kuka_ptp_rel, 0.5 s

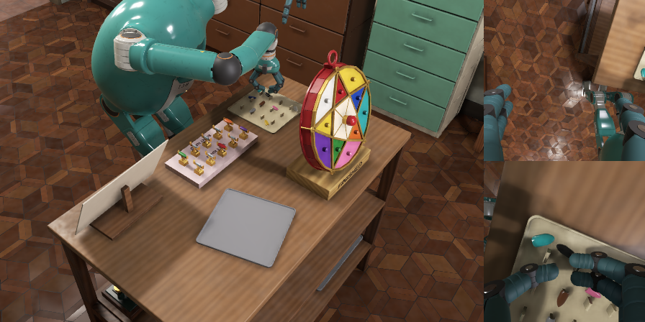R joints 123 25 -81 99 -89 83 -97, 404 104 28, 5 2 -100, 95 30 5, 12, tips 0 -15 128, 12 14 130, -12 14 130. L joints 114 115 -60 122 -62 103 -51, 362 379 211, 1 0 -100, 0 -100 0, 126, tips 0 75 145, 12 -74 147, -12 -74 147. Torso joints 362. Base. Camera 1063 -1255 1090, -35 64 -68, 87 50 2

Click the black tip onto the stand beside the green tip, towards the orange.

R: PTP_REL {A1 -1.10, A2 -1.60, A3 0.96, A4 -3.40, A5 1.38, A6 1.35, A7 -41.03}
R: GRIP(14.8)
